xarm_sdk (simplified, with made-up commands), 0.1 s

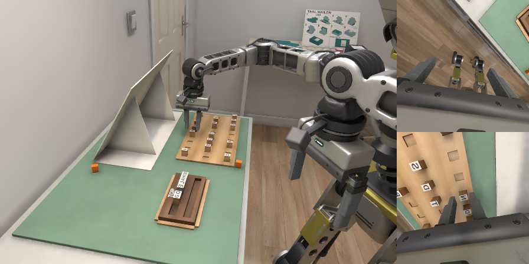R 402 -459 61, 0 0 -100, 87 -50 0, 29. L 381 135 237, 0 0 -100, 0 -100 0, 110. Base. Camera 703 431 570, -30 -82 -49, -95 32 3
right.set_servo_cartesian([401.6, -459.2, 60.8, 180.0, 0.2, 60.1])
right.set_gripper_position(224)
left.set_servo_cartesian([380.6, 134.8, 237.4, 180.0, 0.0, 0.1])
left.set_gripper_position(850)
base.move(0.0, 0.0, 0.0)

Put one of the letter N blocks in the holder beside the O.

right.set_servo_cartesian([402.4, -458.7, 52.8, 180.0, 0.2, 60.0])
left.set_servo_cartesian([380.8, 134.8, 237.3, 180.0, 0.0, 0.1])
base.move(-0.1, 0.0, 0.0)
